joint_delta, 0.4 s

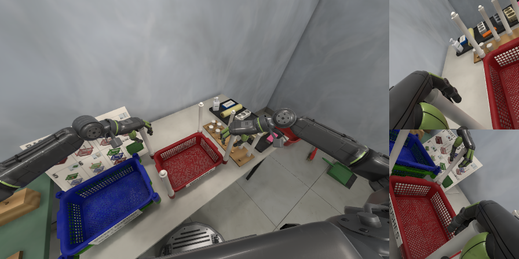R joints 30 70 -35 113 104 -53 -42, 417 -228 233, 9 21 -97, 40 89 23, 37, tips 15 20 124, 23 73 125, 7 73 126, -10 41 66, -21 39 59. L joints 60 54 -66 105 74 -44 -1, 519 144 233, 14 -17 -98, -65 73 -22, 36, tips 15 -21 125, 24 -72 126, 6 -72 125, -10 -40 66, -21 -39 60. Torso joints 465. Base. Head -10 47. Camera 101 -15 694, 67 -12 -73, -17 -98 0

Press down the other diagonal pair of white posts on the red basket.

R493495495491498507487500t500500500i500500500m500500500r500500500l500500500 L491497496492496509493501t500500500i500499500m500500500r499500500l500500500 B500500500
